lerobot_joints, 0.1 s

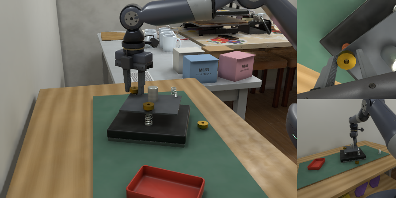R joints -9 59 39 -1 83 121, 678 99 111, 0 -1 -100, -93 37 0, 39. Torso joints 535. Base. Camera 465 999 444, 17 -91 -37, -98 -18 0
{"j1.pos": -9.2, "j2.pos": 58.8, "j3.pos": 38.5, "j4.pos": -0.5, "j5.pos": 82.9, "j6.pos": 120.9, "grip.pos": 36, "t1.pos": 534.7, "forward.pos": 0.0, "left.pos": 0.0, "turn_left.pos": 0.0}

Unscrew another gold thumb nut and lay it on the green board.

{"j1.pos": -9.2, "j2.pos": 58.8, "j3.pos": 38.4, "j4.pos": -0.4, "j5.pos": 83.0, "j6.pos": 148.8, "grip.pos": 36, "t1.pos": 534.7, "forward.pos": 0.0, "left.pos": 0.1, "turn_left.pos": 0.0}
